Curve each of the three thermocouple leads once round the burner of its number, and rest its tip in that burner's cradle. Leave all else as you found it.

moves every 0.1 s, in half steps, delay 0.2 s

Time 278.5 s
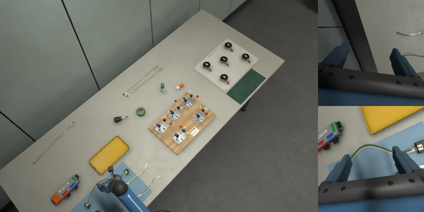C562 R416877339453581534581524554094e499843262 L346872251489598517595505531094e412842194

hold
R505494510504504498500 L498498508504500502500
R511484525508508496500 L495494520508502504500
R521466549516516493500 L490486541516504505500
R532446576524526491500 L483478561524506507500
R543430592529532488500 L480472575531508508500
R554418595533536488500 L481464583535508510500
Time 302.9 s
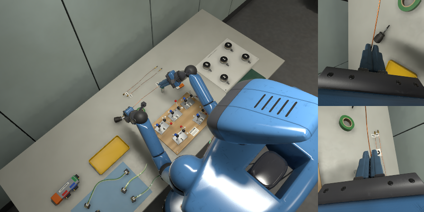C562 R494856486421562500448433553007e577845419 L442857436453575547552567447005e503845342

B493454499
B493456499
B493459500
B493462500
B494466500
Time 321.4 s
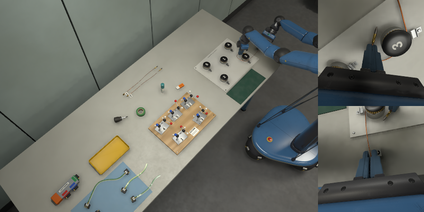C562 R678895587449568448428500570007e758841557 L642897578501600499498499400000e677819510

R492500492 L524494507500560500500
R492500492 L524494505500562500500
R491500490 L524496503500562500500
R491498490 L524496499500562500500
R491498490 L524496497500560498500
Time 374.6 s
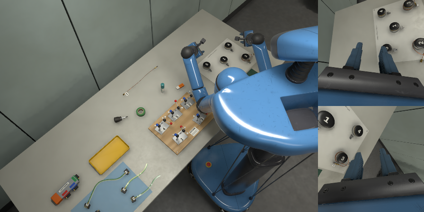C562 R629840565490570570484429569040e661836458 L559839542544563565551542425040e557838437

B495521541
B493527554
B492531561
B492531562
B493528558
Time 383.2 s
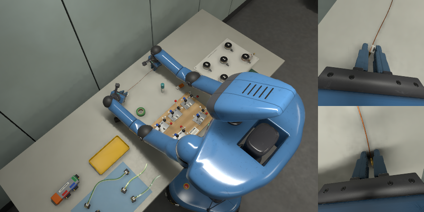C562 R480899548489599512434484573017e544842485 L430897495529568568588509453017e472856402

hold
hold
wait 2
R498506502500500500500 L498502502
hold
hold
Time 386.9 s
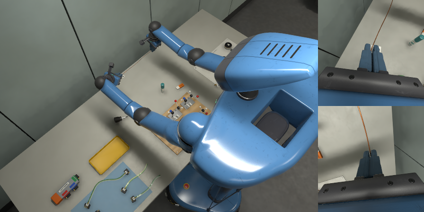C562 R480846548489599512434484573005e544789486 L430844495529568567588509453007e472802402

hold
R510500495502498502500 L510500493500500504500
R519502489504496504500 L521502489501502510500
R535508480508496508500 L535508482501504518500
R545510473511496509500 L545508475503506522500
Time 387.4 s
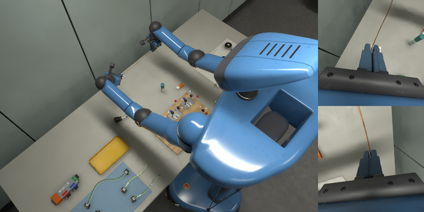C562 R481846547488599512433483572005e545791485 L431844495528568567588511453007e473804401

R556514467513494511500 L558512467505508526500
R566514460515494515500 L568514460506508528500
R574516456517496517500 L574518458508508528500
R576518456517498517500 L576516456508510528500
R576520456517498515500 L578518456509510526500
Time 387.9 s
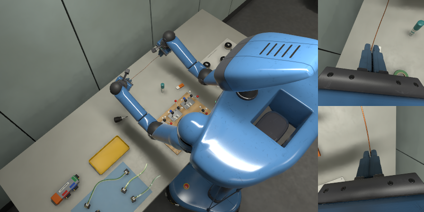C562 R495850539476594524433466566005e560818473 L446848486515571569580532449007e488823391

R576520456517500517500 L576518456509510524500
R576518456517502517500 L574518456509510522500
R576518456517500517500 L574518458511510521500
R570518458517500517500 L570518458511508521500
R562516462515500515500 L562516462511506519500
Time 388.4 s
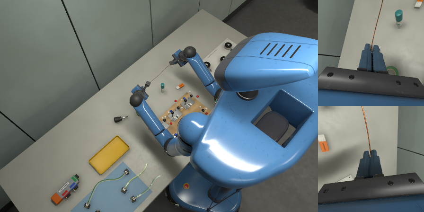C562 R516854526461584538440445558005e584838451 L467853474506567574564554446007e509838374

R547510473511502511500 L547510473509504514500
R529506482506502506500 L531508482504504508500
R516506491504500502500 L516506491502502504500
hold
hold
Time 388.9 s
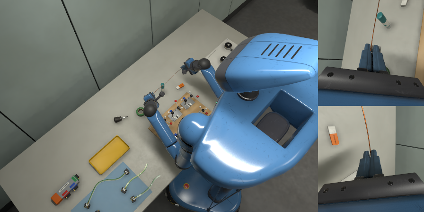C562 R530857518453575547447433552005e601843432 L480856466500561579553567448007e523843358

hold
hold
B499498500
B498492500
B496485501
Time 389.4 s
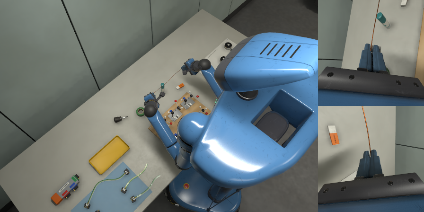C562 R530858518453574547447433552005e602843430 L480856466500561579553567448007e524843357

B494478501
B492472500
B491466500
B489461501
B488457501
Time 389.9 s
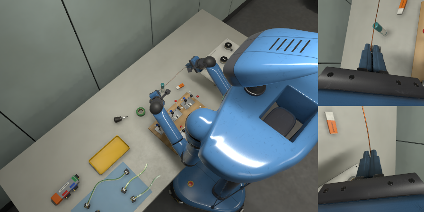C562 R540858524453574547447433552005e610843435 L490856472500561579553567448007e532843361

B488455501
B487452501
B486451501
B486451501
B487452500
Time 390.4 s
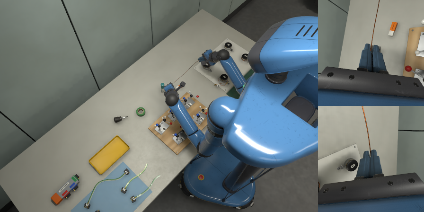C562 R561858537452574547446433552005e631843448 L512856484500561579554567448007e554843374

B488454500
B489458501
B489463501
R498500498500500500500 B491467501
B493473501
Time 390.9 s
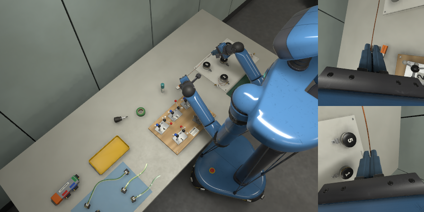C562 R584858550452574547446433552005e654843462 L535856497499561579554567448007e577843387

R498498498 B494479500
B496486500
hold
hold
hold
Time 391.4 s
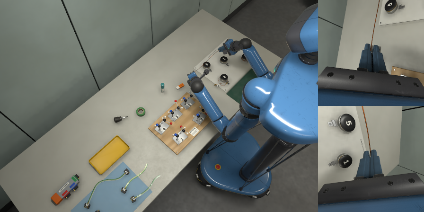C562 R595858556452574546446433551005e667843469 L546856504499561579554567449007e590843394

hold
hold
hold
hold
hold
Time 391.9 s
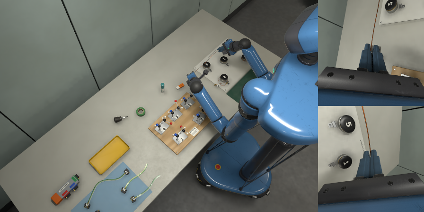C562 R594858556452574547446433551005e666843469 L545856503500561579554567449007e589843394

hold
R504506500498500496500 L504504502498500496500
R514514503494500492500 L512510505495502490500
R527526509487500487500 L525520509491504484500
R535536514481500483500 L535528514487506479500
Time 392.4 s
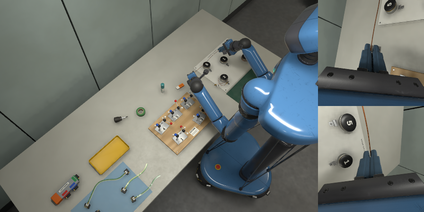C562 R595859556453576546445435552005e666843469 L546857503501562578555565448007e589843395

R543546516477502477500 L541536516482506471500
R547552515474502473500 L543540518480506467500
R549554513474500471500 L545542517480506467500
R549554513474500473500 L545540515482506467500
R549552513474502473500 L545540515482504465500
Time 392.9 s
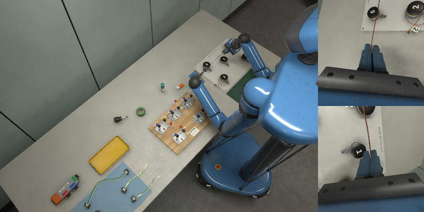C562 R606871560470591529435458563005e662842476 L556866508521570568566541437007e586842401

R549550513474502473500 L545540515482504465500
R545548513477502475500 L541536516484504469500
R537542512479500479500 L535532512487502475500
R527528509485500485500 L525522509489500481500
R518514503491500490500 L514512505493500488500
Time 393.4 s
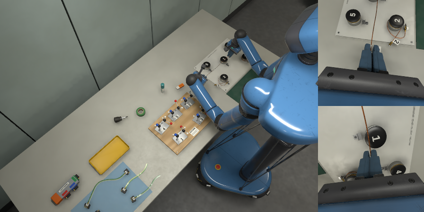C562 R619885563494600506429491570005e658840488 L568877512546570555571508430007e581840410

R510506499498500494500 L506506500
L502500498500500498500
hold
R500498500500500500500
R500500502
